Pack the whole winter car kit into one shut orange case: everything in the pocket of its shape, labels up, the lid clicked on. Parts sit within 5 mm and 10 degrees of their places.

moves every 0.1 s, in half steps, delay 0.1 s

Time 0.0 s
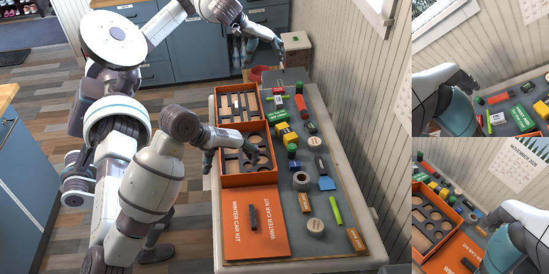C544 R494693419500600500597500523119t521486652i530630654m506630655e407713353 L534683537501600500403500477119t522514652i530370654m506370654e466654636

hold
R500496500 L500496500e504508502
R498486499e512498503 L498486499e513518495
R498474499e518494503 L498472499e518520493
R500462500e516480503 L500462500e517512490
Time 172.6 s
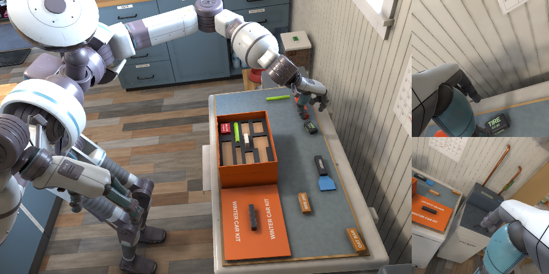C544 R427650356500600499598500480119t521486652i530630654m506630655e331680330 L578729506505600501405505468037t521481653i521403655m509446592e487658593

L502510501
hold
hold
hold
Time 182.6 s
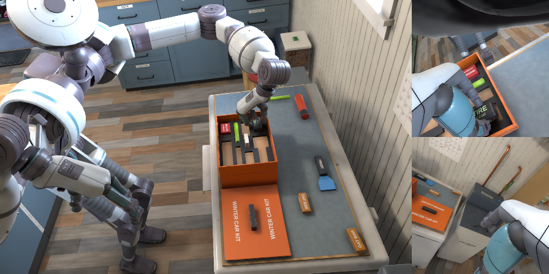C544 R427650356500600499598500480119t521486652i530630654m506630655e331680330 L522723494524597507597476503016t522466653i523417654m509444578e489662586

L499504506489500500500
L501504507491502501500
hold
hold
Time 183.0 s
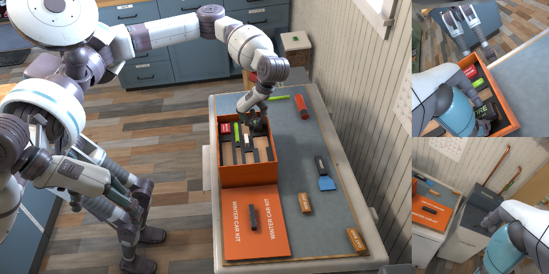C544 R427650356500600499598500480119t521486652i530630654m506630655e331680330 L522724495524597501597476504016t522466653i523417654m509444578e488663590

L500500500
hold
hold
Lt500492498i501508498
Lt500497500i500503500
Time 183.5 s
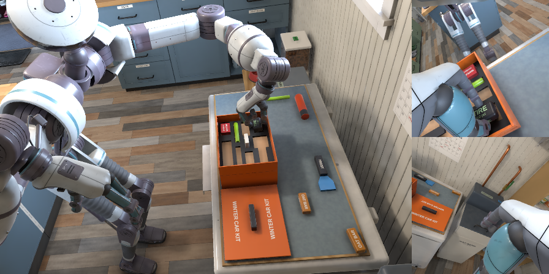C544 R427650356500600499598500480119t521486652i530630654m506630655e331680330 L522724495524597501597476504016t522466653i523417654m509444578e488663590

Lt500501500i500499500
hold
Lt500501500i500499500
hold
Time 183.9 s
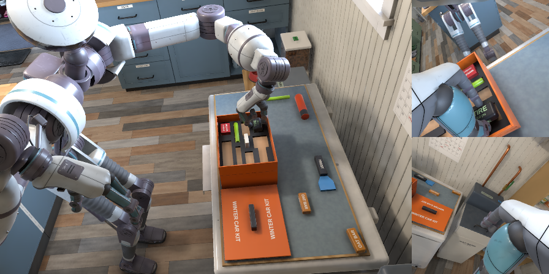C544 R427650356500600499598500480119t521486652i530630654m506630655e331680330 L522724495524597501597476504018t522468653i523415655m509444578e488663590

Lt500502500i499498500
Li500498500
Li500499500
Lt500502500m500501505
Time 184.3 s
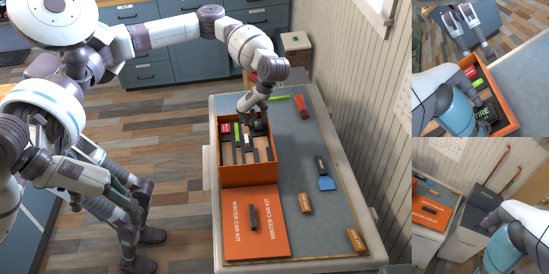C544 R427650356500600499598500480119t521486652i530630654m506630655e331680330 L522724495524597501597476504021t521470653i522414655m509444578e488663590

L500498500i500499500m500501507
L500484500m500500507
L500464500m500500508e501478503
L500442500m500500507e501468503
